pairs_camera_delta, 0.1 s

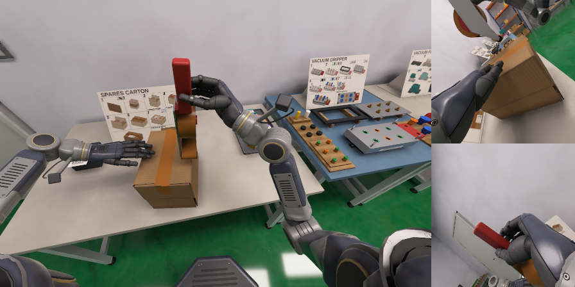R -67 -118 345, -97 -7 -22, -4 -88 47, 16, tips 12 30 125, 22 62 125, 4 60 123, -13 59 121, -27 59 109. L -315 87 581, 34 54 77, -90 42 11, 22, tips 55 -104 74, 26 -137 103, 5 -145 111, -17 -145 97, -40 -123 85. Base. Head -3 47. Camera 1408, 0 -68 -73

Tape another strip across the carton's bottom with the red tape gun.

R: position x=+51 y=+5 z=+9 rotation rx=-3.1 ry=+0.0 rz=+0.0 grip=-15 thumb thumb_x=-4 thumb_y=+31 thumb_z=-13 index index_x=+0 index_y=-11 index_z=-4 middle middle_x=+1 middle_y=-11 middle_z=-5 ring ring_x=+0 ring_y=-4 ring_z=-1 little little_x=+0 little_y=+0 little_z=+0 | L: position x=-24 y=-20 z=-23 rotation rx=-0.1 ry=-2.1 rz=-0.8 grip=+1 thumb thumb_x=+1 thumb_y=+0 thumb_z=+0 index index_x=+0 index_y=-4 index_z=-4 middle middle_x=+0 middle_y=+1 middle_z=+1 ring ring_x=+0 ring_y=+0 ring_z=+0 little little_x=+0 little_y=+0 little_z=+0 | base forward=+0 left=+0 turn_left=+0.0
